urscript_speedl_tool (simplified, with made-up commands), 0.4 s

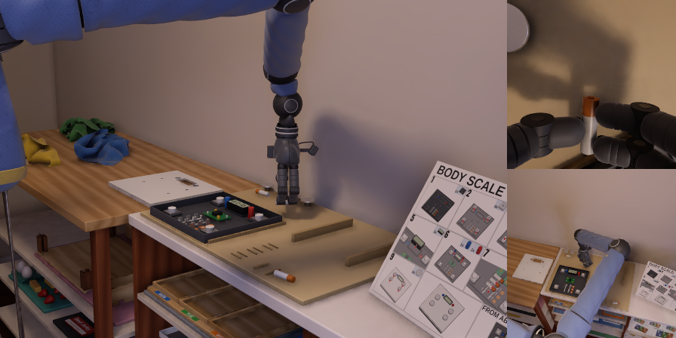R 93 540 1690, 0 100 -3, 9 -3 -100, 6, tips 0 -17 159, 15 12 160, -15 12 160. Base. Camera 588, 0 26 97, 100 -2 0

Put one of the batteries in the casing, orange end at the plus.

speedl(in_tool([-0.205, 0.070, -0.035, -0.08, -0.12, 0.79]), a=5)
rq_move(255)
set_thumb([0.000, 0.000, 0.000])
set_index([0.000, 0.000, 0.000])
set_middle([0.000, 0.000, 0.000])
set_base([0.000, 0.000, 0.000])
